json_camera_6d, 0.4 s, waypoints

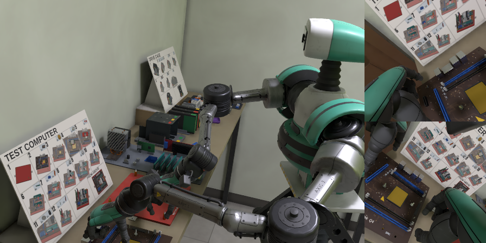R -66 265 1091, -9 93 34, -95 -18 24, 17, tips 15 24 124, 15 69 126, 6 43 75, -10 40 66, -21 39 60. L -196 306 970, -9 93 36, 96 18 -22, 72, tips 15 12 123, 15 -105 124, 6 -44 75, -10 -40 66, -21 -38 60. Base. Camera 1565, 10 -93 -35
{"right": {"position": [-0.066, 0.265, 1.091], "rotation": [-0.283, 0.307, -0.909, -0.955, -0.182, 0.236], "gripper": 0.017, "thumb": [0.015, 0.024, 0.124], "index": [0.015, 0.069, 0.126], "middle": [0.006, 0.043, 0.075], "ring": [-0.010, 0.040, 0.066], "little": [-0.021, 0.039, 0.060]}, "left": {"position": [-0.196, 0.306, 0.970], "rotation": [0.273, -0.328, 0.904, 0.958, 0.183, -0.223], "gripper": 0.072, "thumb": [0.015, 0.012, 0.123], "index": [0.015, -0.105, 0.124], "middle": [0.006, -0.044, 0.075], "ring": [-0.010, -0.040, 0.066], "little": [-0.021, -0.038, 0.060]}, "base": [0.000, 0.000, 0.000]}

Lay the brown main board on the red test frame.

{"right": {"position": [-0.068, 0.280, 1.092], "rotation": [-0.266, 0.311, -0.912, -0.959, -0.180, 0.218], "gripper": 0.017, "thumb": [0.015, 0.024, 0.124], "index": [0.015, 0.069, 0.126], "middle": [0.006, 0.043, 0.075], "ring": [-0.010, 0.040, 0.066], "little": [-0.022, 0.039, 0.060]}, "left": {"position": [-0.199, 0.321, 0.973], "rotation": [0.273, -0.326, 0.905, 0.957, 0.186, -0.221], "gripper": 0.072, "thumb": [0.015, 0.012, 0.123], "index": [0.015, -0.106, 0.124], "middle": [0.006, -0.044, 0.075], "ring": [-0.010, -0.040, 0.066], "little": [-0.021, -0.039, 0.060]}, "base": [0.000, -0.001, 0.000]}
